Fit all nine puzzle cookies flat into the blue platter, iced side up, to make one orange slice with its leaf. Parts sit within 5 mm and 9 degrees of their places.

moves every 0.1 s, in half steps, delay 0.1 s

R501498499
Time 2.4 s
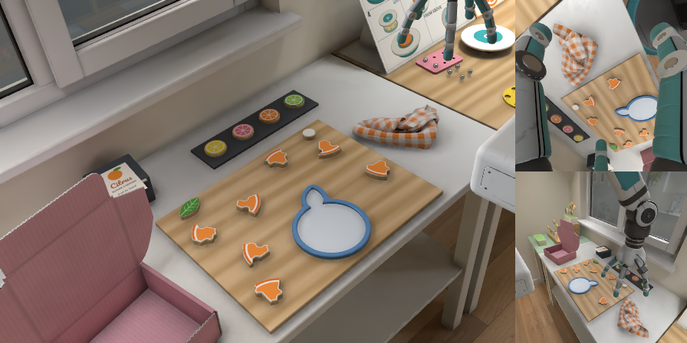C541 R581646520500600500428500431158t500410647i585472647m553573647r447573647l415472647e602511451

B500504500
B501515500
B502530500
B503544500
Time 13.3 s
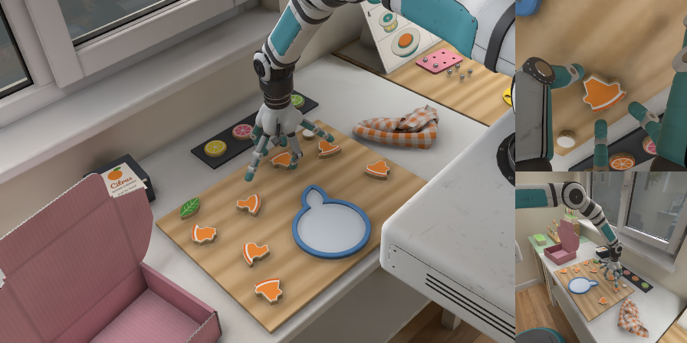C541 R494718517500600500448500586067t500459647i613463629m525534647r475533647l387463629e532582458

R501506499t500505499i499501501m497497499r503497499l501501501
Rt500502500i501500500m499499500r501499500l499500500
Rt500504500m498497500r502497500
Rt500502499i499500500m499498499r501498499l501500500
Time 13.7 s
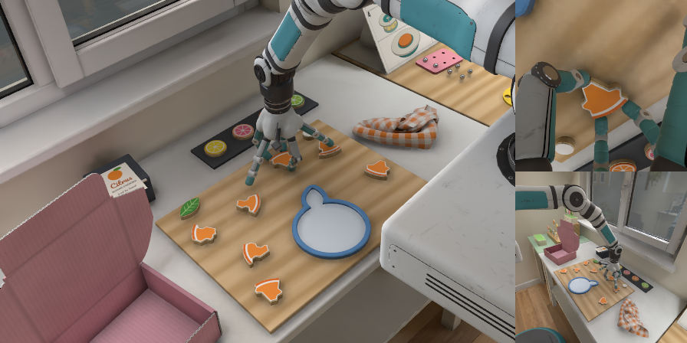C541 R494720517500600500448500586055t500465647i613463629m521529647r479529647l387463629e532583458

Rt500506498i497501503m497495498r503495498l503501503
R503492500t500509496i494502505m495493497r505493497l506502505
R503484500i494502505m496494498r504494498l506502505
R501474499t500508497i493502506m496494498l507502506
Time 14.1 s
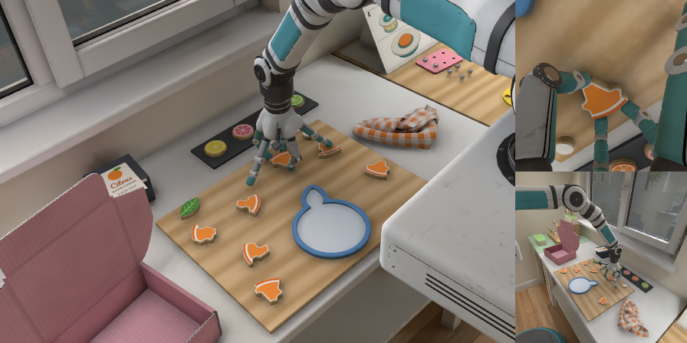C541 R494719517500600500448500586051t500467646i608465634m520527646r481527646l392465634e532581458

R503468497i494502505l506502505
R508468488500510500500i494502504l506502504
R519476474499522499500
R535482448499544499500
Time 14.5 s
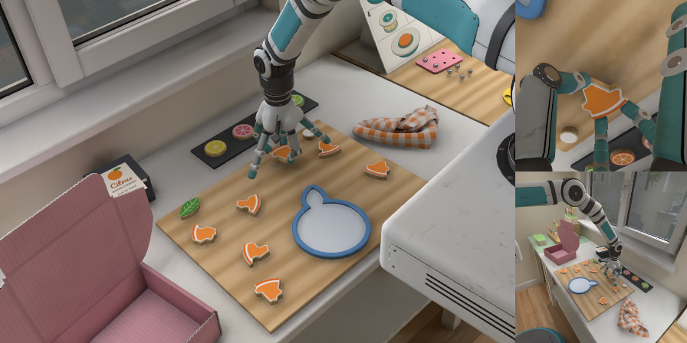C541 R495713515500600500453500588050t500467646i600467640m519527646r481527646l400467640e533574457

R550486424500564500500i496501503l504501503
R564488403500580500500i494502503l506502503
R573492393500590500500i496501503l504501503
R576494387500596500500i499500500l501500500
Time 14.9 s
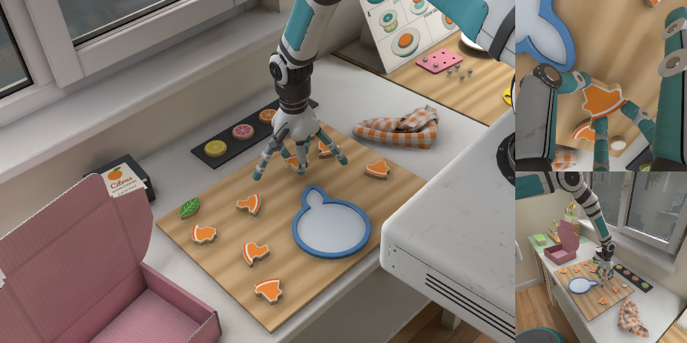C541 R506711498500600500502500600050t500467646i595469643m519527646r481527646l405469643e535559453

R576498387499596499500i499500500l501500500
R569500397499588499500i503499498l497499498
R560504413499574499500
R541508439499552499500
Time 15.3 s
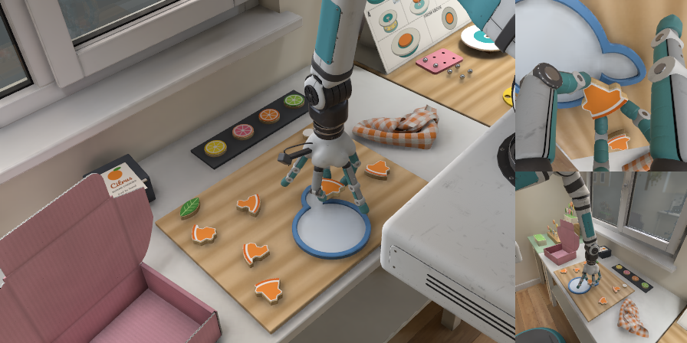C541 R521711475500600500564500577050t500467646i593469644m519527646r481527646l407469644e537550450

R526512464497532500500
R514508483499516501500
hold
hold
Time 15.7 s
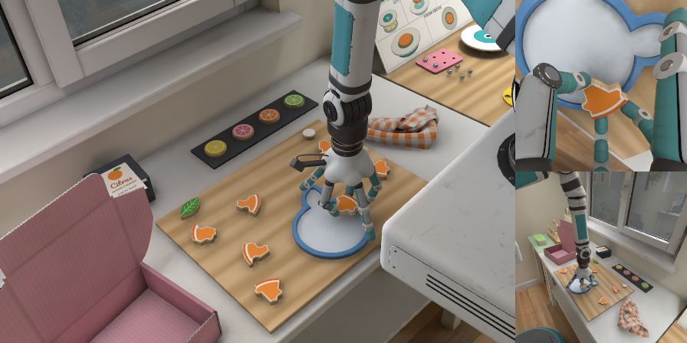C541 R526713468500600500579500561050t500467646i598468641m519527646r481527646l402468641e538550450

R501498499
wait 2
R501502499500502500500t500506498m497495498
R500508497t500505499m498496499r502496499l498500499
R500512497500502500500t500504499i502499498
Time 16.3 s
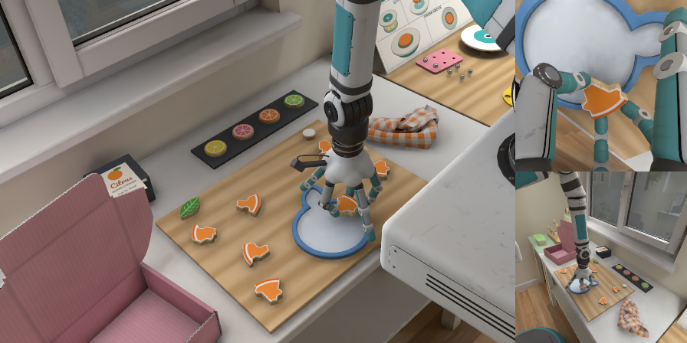C541 R526713468500600500580500561051t500467646i598468641m519527646r481527646l402468641e537551451

R500514500t500504499i503499498r502497499l497499498
R500514500t500504499i504499497m499497499l497499498
R501512499t500503499i505499496r501498499l497499498
R501506499i505499497l497499498
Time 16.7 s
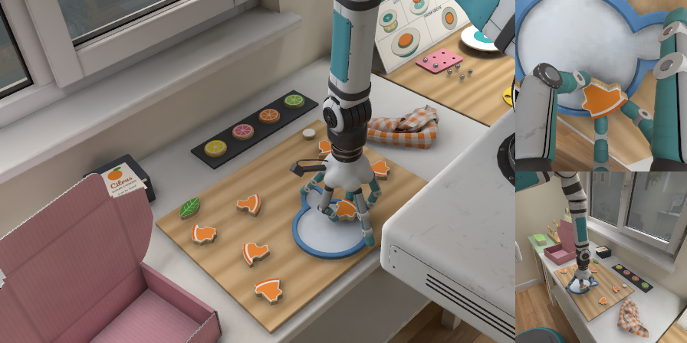C541 R526717468500600499580500560051t500466647i599468641m520527646r480527646l399467639e536554452

hold
Ri505498496l498499498
hold
R503498500t500503499m499498500r501498500
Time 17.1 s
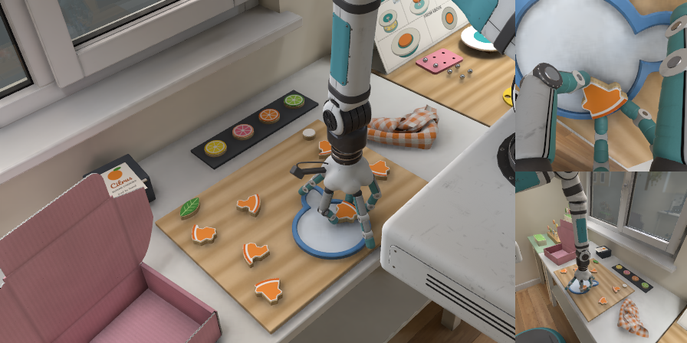C541 R526717468500600500580500560052t500466647i603467638m520527646r480527646l398467638e536554452

R504500498t500501500i499500501m500499500r500499500l498500499
Rt500499500m500501500r500501500
Ri498501502l498499498
R503498500t500499500m501501500r499501500
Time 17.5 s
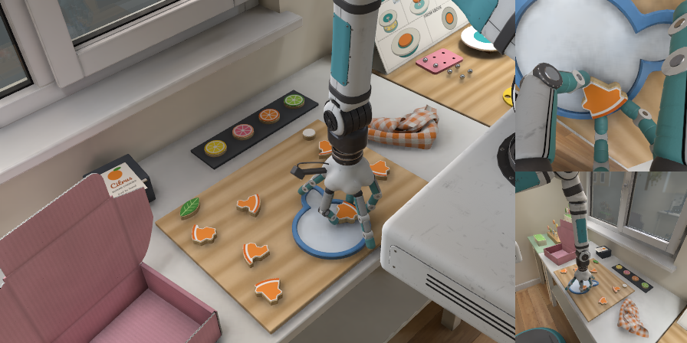C541 R526717468500600500580500560053t500465647i603466638m520528647r480528646l398467638e536555452

Rt500499500r499501500
Rt500497500m502502500r498503500l501500501
R501494499t500493500i504499497m504505500r496506500l497499498
R501490499t500491500i505498496m506508500r494508500l493498495
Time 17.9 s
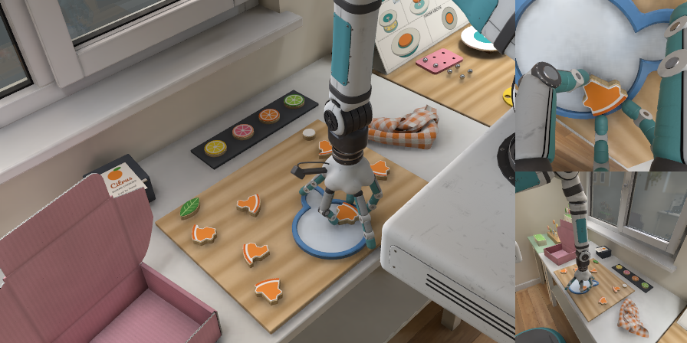C541 R526717468500600500580500560058t500462647i602467639m521529647r479530646l398466638e536554452

R501480499t500491500i508497493m506508500r494508500
R501474501500504500500i507497493m504506500l496499497
R500476514500514500500i506498494l496499497
R500482533500526500500i507498494l496499497
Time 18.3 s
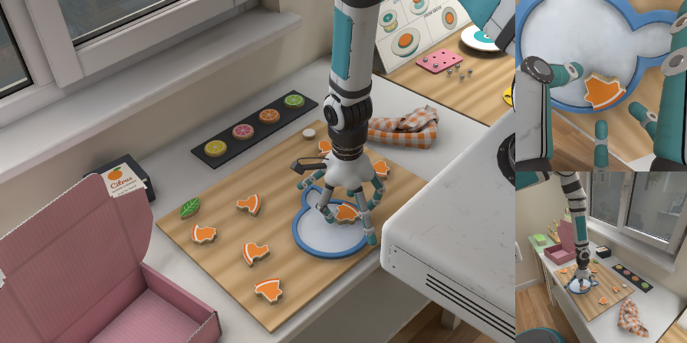C541 R526713468500600500581500558078t500453647i607465634m527537647r473538646l393465634e538550451

R498488561500552500500i507498494l496499496
R497492588500578500500l496499496
R495496611500596500500i502499498
R494496626500606500500
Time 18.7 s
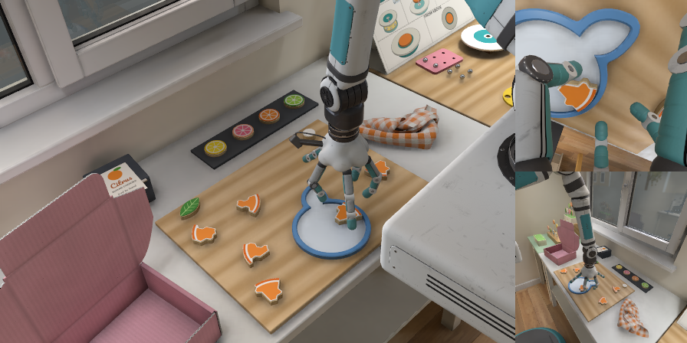C541 R525711483500600499599500516079t500452647i613463629m528538647r472539646l389464631e542553455

R495498630501610499500
R494500629501610499500
R494504615501600499500
R494506599503584500500
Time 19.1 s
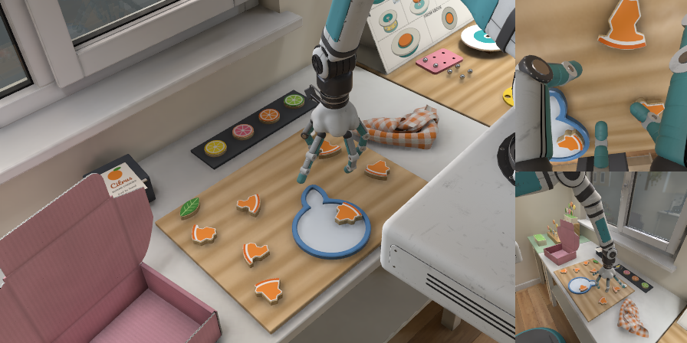C541 R523711512500600499580499439079t500452647i613463629m528538647r472539646l388464629e546565461

R495508569503558500500
R498508542501536501500
R499506518501518501500
hold
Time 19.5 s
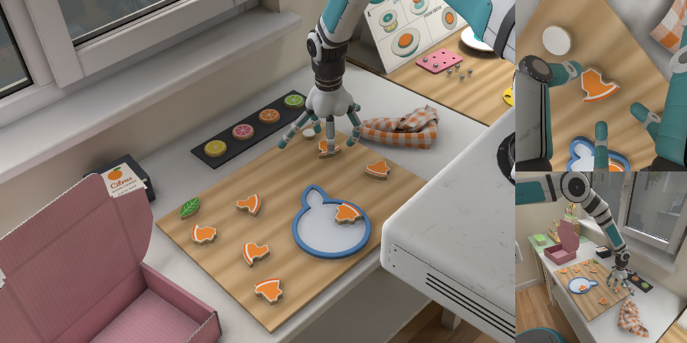C541 R523713525500600499550499413079t500452647i613463629m528538647r472539646l388464629e547573464

hold
hold
hold
hold
